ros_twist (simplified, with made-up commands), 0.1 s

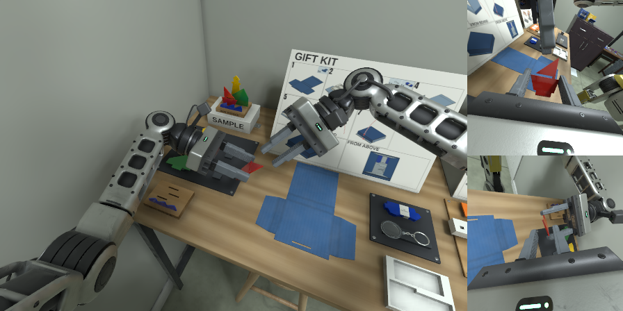R 458 -79 167, -22 76 -61, 32 65 69, 30. L 457 -26 129, -28 -91 -30, -96 24 16, 55. Base. Head 0 46. Camera 120 0 517, 69 0 -72, 1 -100 0

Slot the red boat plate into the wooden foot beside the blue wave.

right_twist: {linear: {x: 0.000, y: 0.000, z: 0.000}, angular: {x: 0.00, y: 0.00, z: 0.00}}
right_gripper: {position: 0.030}
left_twist: {linear: {x: -0.013, y: 0.001, z: 0.008}, angular: {x: 0.00, y: 0.00, z: 0.00}}
left_gripper: {position: 0.045}
cmd_vel: {linear: {x: 0.000, y: 0.000}, angular: {z: 0.00}}
head: {pan: 0.00, tilt: 0.00}
